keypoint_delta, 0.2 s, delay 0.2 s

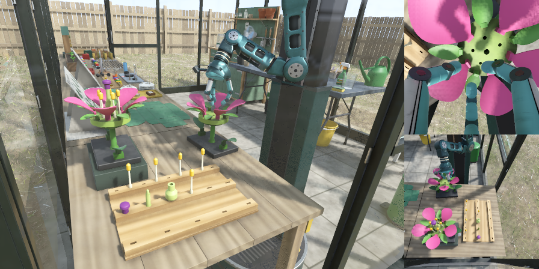R 70 286 969, 0 100 0, 68 0 73, 37, tips 0 -27 152, 23 13 152, -23 13 152. Base. Camera 509, 2 41 91, 100 -4 0

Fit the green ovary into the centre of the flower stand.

R497494496498501496504501502t500500500i501500500m499501500 B500500500
